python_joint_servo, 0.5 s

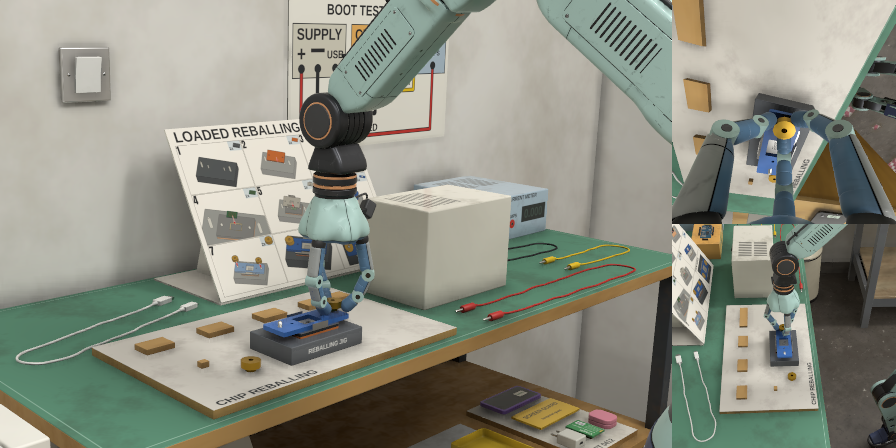R joints 12 37 91 2 45 -159, 524 -114 67, 0 0 -100, -83 56 0, 21, tips 0 -18 147, 17 8 147, -16 9 147. Torso joints 287. Camera -38 959 445, 45 -87 -22, -88 -47 2
arm.servo_j([0.208, 0.648, 1.592, 0.033, 0.781, -2.778])
arm.gripper.move(0.021)
arm.move_thumb(0.000, -0.018, 0.147)
arm.move_index(0.017, 0.008, 0.147)
arm.move_middle(-0.016, 0.009, 0.147)
torso.move(0.287)

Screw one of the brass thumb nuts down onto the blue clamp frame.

arm.servo_j([0.208, 0.648, 1.591, 0.034, 0.782, -1.690])
arm.gripper.move(0.006)
arm.move_thumb(0.000, -0.012, 0.144)
arm.move_index(0.007, 0.004, 0.142)
arm.move_middle(-0.006, 0.004, 0.143)
